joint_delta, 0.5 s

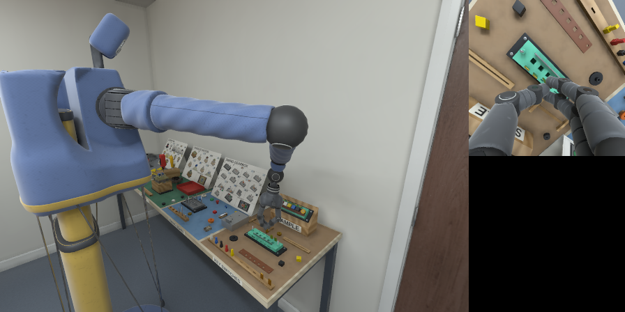R joints 85 67 -112 107 -67 -3 -2, 589 -480 95, -11 6 -99, -65 75 12, 0, tips 0 -6 175, 15 7 177, -15 3 176. Torso joints 912. Base. Camera -179 -1102 720, 64 72 -26, 75 -67 -1

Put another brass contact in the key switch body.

R486477501481508488505500t500517491i500484493m500487494 B500500500
